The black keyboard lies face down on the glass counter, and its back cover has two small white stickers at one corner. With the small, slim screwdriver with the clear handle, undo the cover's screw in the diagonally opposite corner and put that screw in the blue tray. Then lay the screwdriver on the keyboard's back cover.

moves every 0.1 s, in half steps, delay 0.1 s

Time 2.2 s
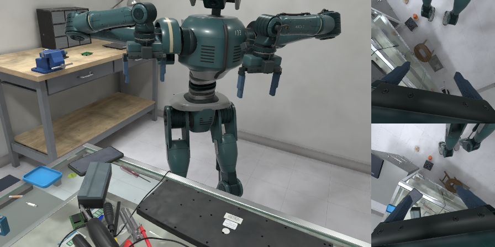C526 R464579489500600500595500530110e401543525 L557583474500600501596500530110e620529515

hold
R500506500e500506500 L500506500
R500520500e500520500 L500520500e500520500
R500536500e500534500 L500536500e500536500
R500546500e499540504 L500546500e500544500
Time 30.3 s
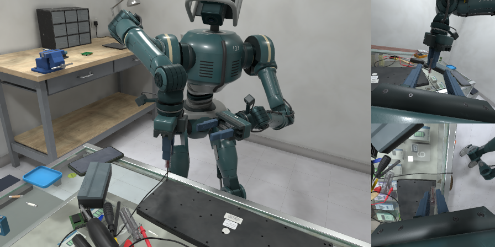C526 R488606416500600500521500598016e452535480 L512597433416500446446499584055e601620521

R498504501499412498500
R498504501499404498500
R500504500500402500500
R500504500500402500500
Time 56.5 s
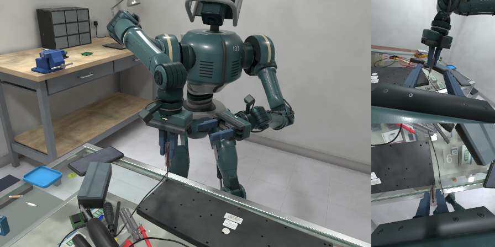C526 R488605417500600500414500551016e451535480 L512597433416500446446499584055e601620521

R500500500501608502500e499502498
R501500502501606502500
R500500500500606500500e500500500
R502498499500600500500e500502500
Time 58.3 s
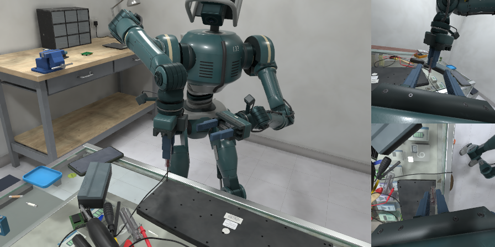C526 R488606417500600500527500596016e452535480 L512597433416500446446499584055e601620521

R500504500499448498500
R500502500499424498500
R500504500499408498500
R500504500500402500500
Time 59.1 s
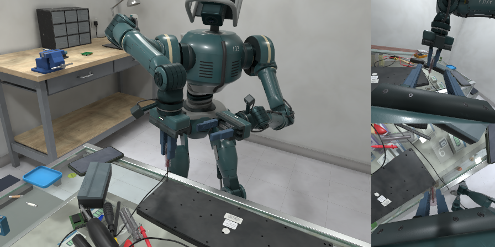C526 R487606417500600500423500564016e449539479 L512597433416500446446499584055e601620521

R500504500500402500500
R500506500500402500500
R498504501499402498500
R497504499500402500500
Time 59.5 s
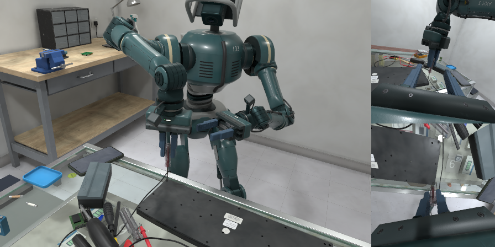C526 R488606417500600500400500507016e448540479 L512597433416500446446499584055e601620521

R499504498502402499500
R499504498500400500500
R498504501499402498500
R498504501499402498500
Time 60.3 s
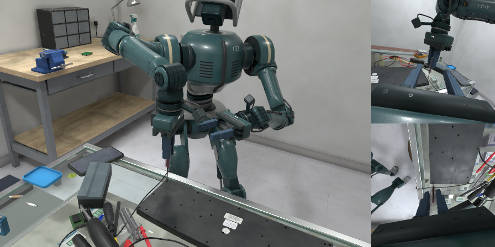C526 R488606417500600500479500402016e446543478 L512597433416500446446499584055e601620521

R500504500499402498500
R500504500499402498500
R500504500500402500500
R500504500500400500500
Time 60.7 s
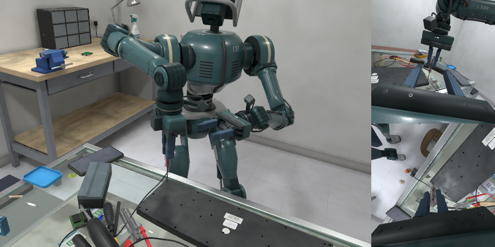C526 R487606417500600500548500412016e445545478 L512597433416500446446499584055e601620521

R500504500499406498500
R500504500499422498500
R500504500500442500500
R500504500500468500500
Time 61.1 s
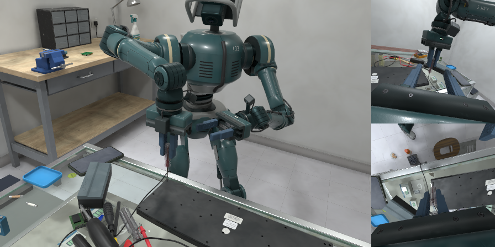C526 R487606417500600500591500459016e445546478 L512597433416500446446499584055e601620521

R500504500500488500500
hold
hold
R500496500
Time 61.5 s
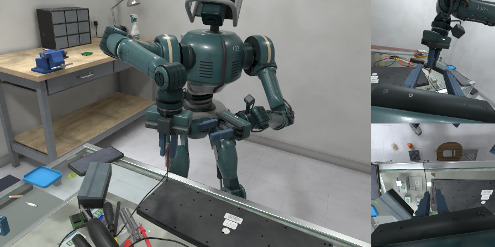C526 R487606417500600500596500473016e445546478 L512597433416500446446499584055e601620521

R499494498500504500500
R499496498500522500500
R500498500500544500500
R500498500500572500500
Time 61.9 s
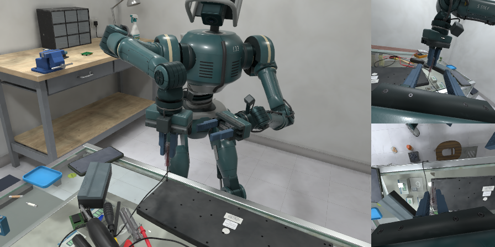C526 R487605417500600500591500458016e445545478 L512597433416500446446499584055e601620521

R500500500500594500500
R500500500500606500500e504492501
R500500500500608500500
R500500500500608500500
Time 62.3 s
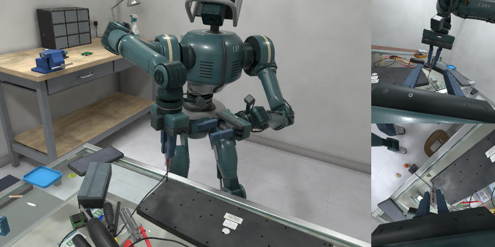C526 R487605417500600500548500412016e446543479 L512597433416500446446499584055e601620521

R500500500501606502500
R500500500501606502500e507490502
R500500500500608500500
R498500501500608500500
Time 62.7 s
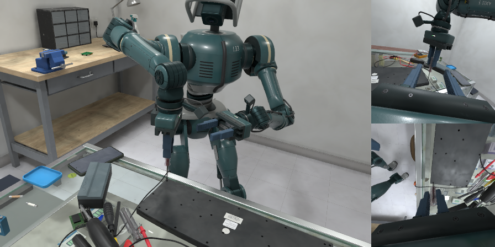C526 R487605417500600500472500404016e448540479 L512597433416500446446499584055e601620521

R500500500500606500500
R500500500501608502500e509490501
R500500500501608502500
R500500500501608502500
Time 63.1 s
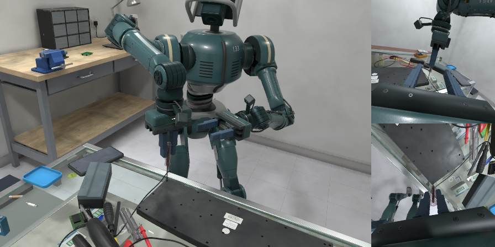C526 R487605417500600500412500452016e449538480 L512597433416500446446499584055e601620521

R502500499501608502500e506492504
R500500500500606500500e500500500
R498500501500606500500e499498503
R500500500501606502500e498502501
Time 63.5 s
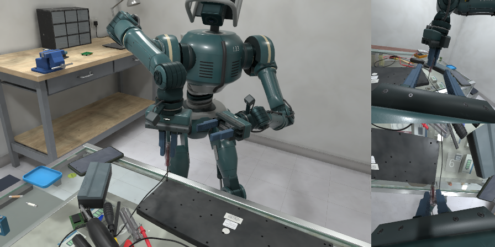C526 R487605417501600500404500528016e451536480 L512597433416500446446499584055e601621521

R502500499501608502500
R500500500501608502500e500500500
R500500500499606503500e500500500
R500500500501606502500e497506499
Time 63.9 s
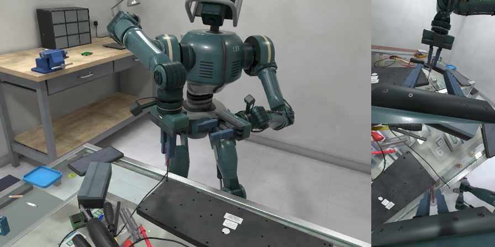C526 R487605417500600500461500592016e451536480 L512597433416500446446499584055e601621521

R502500499500604500500
R500500500500586500500e503496501
R500500500501562502500
R500500500501534502500
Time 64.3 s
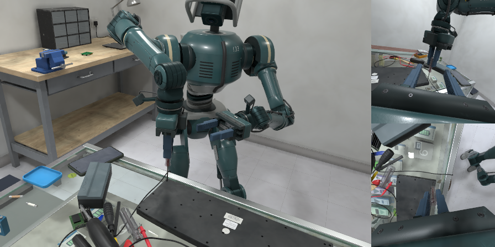C526 R488605417500600500518500598016e451536480 L512597433416500446446499584055e601621521

hold
hold
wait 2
R500502500
R500504500
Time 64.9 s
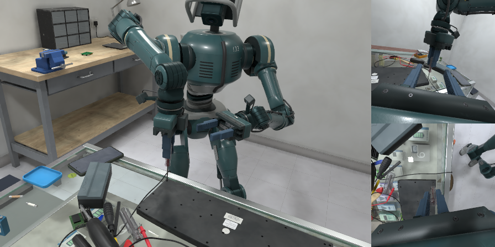C526 R488605416500600500527500596016e452535480 L512597433416500446446499584055e601621521

hold
R500504500
hold
R500504500499488498500
R500504500499468498500
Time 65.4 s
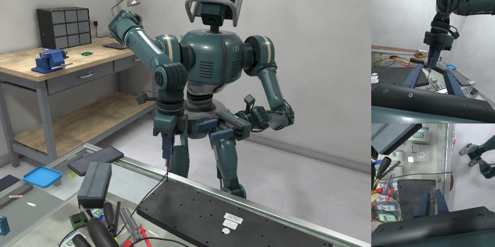C526 R488606417499600500526500597016e452535480 L512597433416500446446499584055e601621521

R500504500499442498500
R500504500500420500500
R500502500500406500500
R500504500501402497500
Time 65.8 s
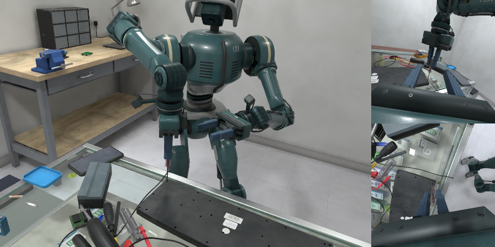C526 R488606417500600500489500599016e451536480 L512597433416500446446499584055e601621521

R498504501501402497500
R498504501499402498500
R500504500500402500500
R500504500500402500500
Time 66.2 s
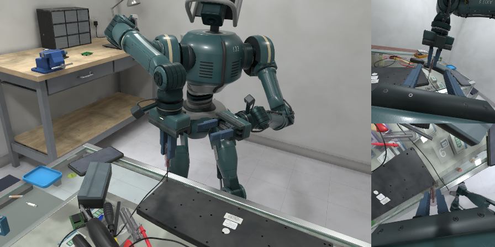C526 R487606417500600500421500561016e449539479 L512597433416500446446499584055e601621521

R500504500500402500500
R498504501499402498500
R497504499500402500500
R499504498500400500500
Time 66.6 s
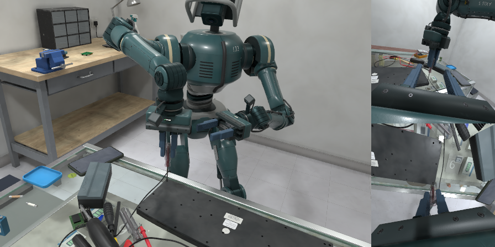C526 R487606417500600500400500504016e447540479 L512597433416500446446499584055e601621521

R499506498500400500500
R497506499500402500500
R497504499499402498500
R499504498500402500500
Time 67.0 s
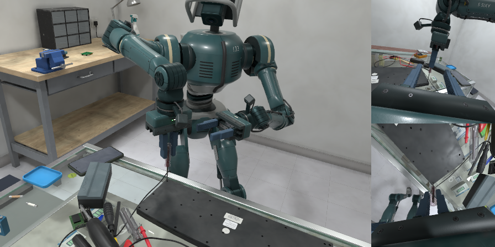C526 R487606417500600500422500437016e447542479 L512597433416500446446499584055e601621521

R499504498500402500500
R499506498500402500500
R499506498499402498500
R500504500499400498500
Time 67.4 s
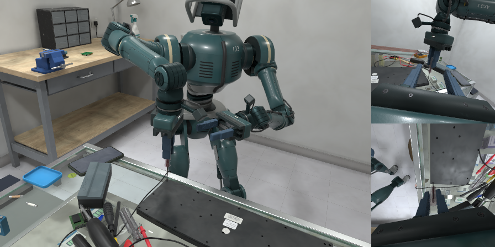C526 R487606417500600500482500402016e446544478 L512597433416500446446499584055e601621521

R500504500500400500500
R500504500500402500500
R500504500499402498500
R500504500499402498500
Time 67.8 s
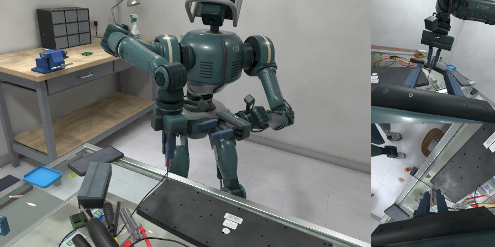C526 R488606417499600500551500414016e446545478 L512597433416500446446499584055e601621521

R500506500500408500500
R500506500500424500500
R500504500500446500500
R499504498502472499500
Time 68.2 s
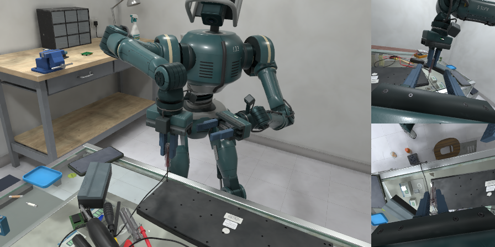C526 R487606417500600500592500461016e445546478 L512597433416500446446499584055e601621521

hold
R500504500500498500500
hold
hold
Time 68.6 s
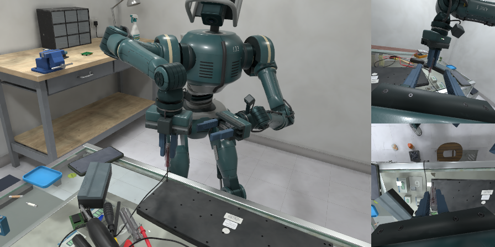C526 R487606417500600500596500473016e445546478 L512597433416500446446499584055e601621521

R500496500
R500494500500504500500
R500496500500522500500
R500498500500546500500
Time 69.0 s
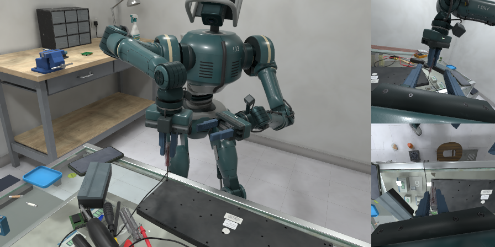C526 R487605417500600500596500472016e445546478 L512597433416500446446499584055e601621521

R499498498500574500500
R499500498500594500500
R500500500500604500500e504492501
R500500500501606502500
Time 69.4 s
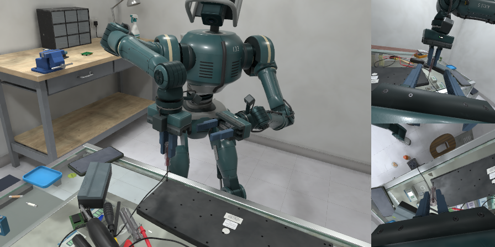C526 R487605417500600500571500430016e446543479 L512597433416500446446499584055e601621521

R500500500501606502500
R500500500500608500500e505488502
R500500500500608500500
R498500501500606500500
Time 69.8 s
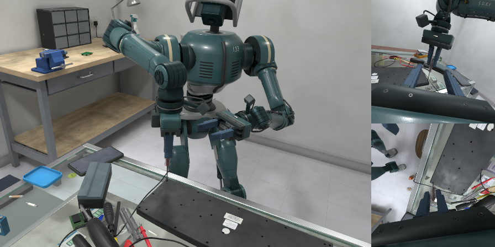C526 R488605417500600500501500400016e447541479 L512597433416500446446499584055e601621521

R500500500501606502500e508488504
R500500500501606502500
R500500500501608502500
R500500500498608501500
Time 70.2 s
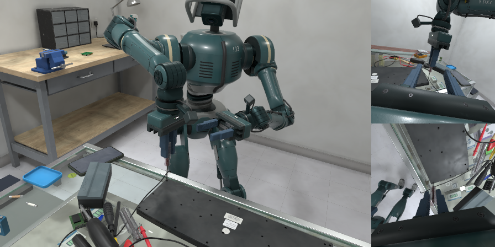C526 R487605417500600501430500428016e449539479 L512597433416500446446499584055e601621521

R501500502498608501500e507488502
R500500500501608502500e502500499
R500500500501606502500
R500500500500606500500e502498499
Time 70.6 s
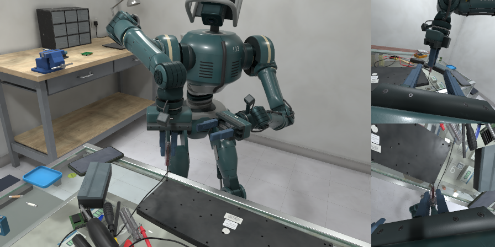C526 R487605417500600500400500499016e450536480 L512597433416500446446499584055e601621521

R500500500500606500500e497504499
R500500500501608502500
R500500500501608502500e499502498
R502498499501608502500
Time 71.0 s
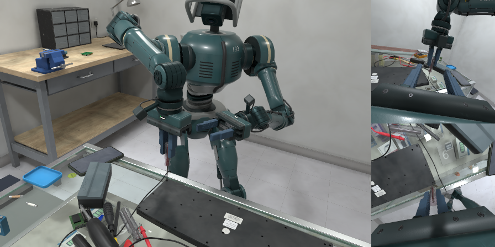C526 R487605417500600500436500577016e451536480 L512597433416500446446499584055e601621521

R500502500500608500500e497504499
R499500498498604501500e498502501
R500500500501584502500
R500500500500562500500
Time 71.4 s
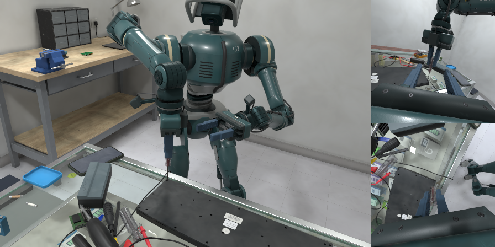C526 R488605417500600500498500600016e451536480 L512597433416500446446499584055e601621521

R502500499500534500500
hold
R500500500
hold
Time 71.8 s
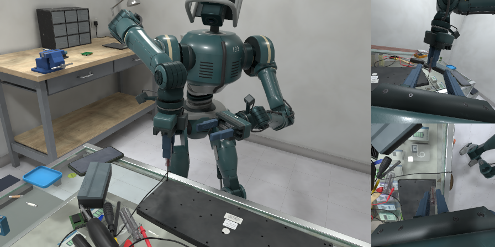C526 R488605416500600500527500596016e452535480 L512597433416500446446499584055e601621520

R498500501500500500500
R498502501
R498504501
R500506500
hold
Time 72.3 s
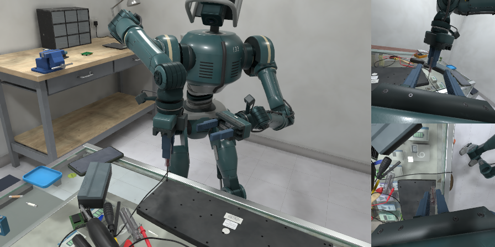C526 R487605417500600500527500596016e452535480 L512597433416500446446499584055e601621520

hold
R500504500
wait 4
R500502500500496500500
R500502500500480500500
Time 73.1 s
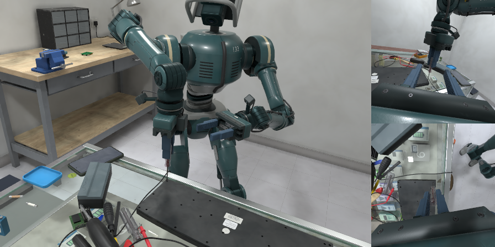C526 R487606417500600500527500596016e452535480 L512597433416500446446499584055e601621521

R500504500500460500500
R500504500500436500500
R500502500500416500500
R500504500501406497500
